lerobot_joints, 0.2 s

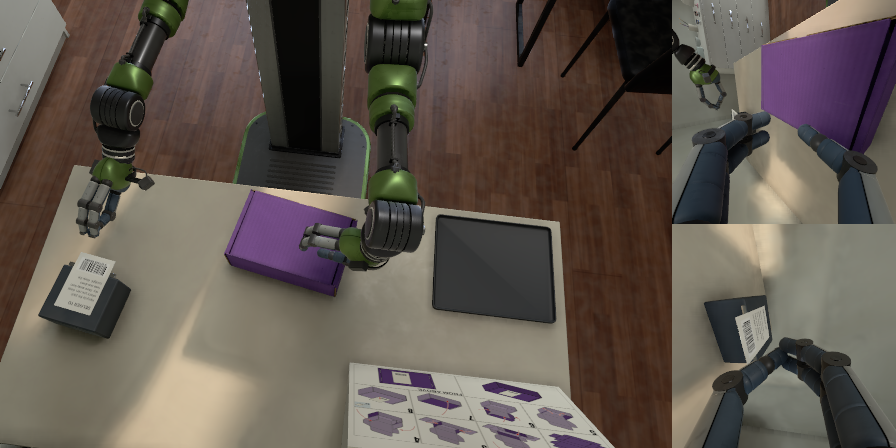R joints 9 -13 97 -1 -44 1, 572 -297 143, 97 -16 -17, 17 -2 98, 0, tips 0 -5 145, 12 4 146, -12 4 147. L joints 4 19 77 9 -98 -105, 558 137 154, -15 -75 -65, 13 63 -76, 30, tips 0 24 146, 12 -23 147, -12 -23 146. Torso joints 757. Base. Camera 879 194 1034, -39 -3 -92, -12 99 2
{"right_j1.pos": 8.5, "right_j2.pos": -13.1, "right_j3.pos": 97.0, "right_j4.pos": -0.7, "right_j5.pos": -43.8, "right_j6.pos": 0.9, "right_grip.pos": 0, "right_thumb_x.pos": 0.0, "right_thumb_y.pos": -4.8, "right_thumb_z.pos": 144.6, "right_index_x.pos": 11.5, "right_index_y.pos": 3.6, "right_index_z.pos": 146.2, "right_middle_x.pos": -11.5, "right_middle_y.pos": 3.6, "right_middle_z.pos": 146.5, "left_j1.pos": 4.4, "left_j2.pos": 19.0, "left_j3.pos": 76.7, "left_j4.pos": 9.4, "left_j5.pos": -98.1, "left_j6.pos": -104.7, "left_grip.pos": 24, "left_thumb_x.pos": 0.0, "left_thumb_y.pos": 24.0, "left_thumb_z.pos": 145.7, "left_index_x.pos": 11.5, "left_index_y.pos": -23.1, "left_index_z.pos": 146.9, "left_middle_x.pos": -11.5, "left_middle_y.pos": -22.9, "left_middle_z.pos": 146.4, "t1.pos": 757.2, "forward.pos": 0.0, "left.pos": 0.0, "turn_left.pos": 0.0}

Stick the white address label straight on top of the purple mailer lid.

{"right_j1.pos": 8.5, "right_j2.pos": -13.2, "right_j3.pos": 97.1, "right_j4.pos": -0.7, "right_j5.pos": -43.8, "right_j6.pos": 0.9, "right_grip.pos": 0, "right_thumb_x.pos": 0.0, "right_thumb_y.pos": -3.5, "right_thumb_z.pos": 144.3, "right_index_x.pos": 11.5, "right_index_y.pos": 1.7, "right_index_z.pos": 145.2, "right_middle_x.pos": -11.5, "right_middle_y.pos": 1.9, "right_middle_z.pos": 146.2, "left_j1.pos": 4.4, "left_j2.pos": 19.0, "left_j3.pos": 76.7, "left_j4.pos": 9.4, "left_j5.pos": -98.1, "left_j6.pos": -104.7, "left_grip.pos": 23, "left_thumb_x.pos": 0.0, "left_thumb_y.pos": 24.0, "left_thumb_z.pos": 145.7, "left_index_x.pos": 11.5, "left_index_y.pos": -22.5, "left_index_z.pos": 146.4, "left_middle_x.pos": -11.5, "left_middle_y.pos": -22.3, "left_middle_z.pos": 146.0, "t1.pos": 757.2, "forward.pos": 0.0, "left.pos": 0.0, "turn_left.pos": 0.0}
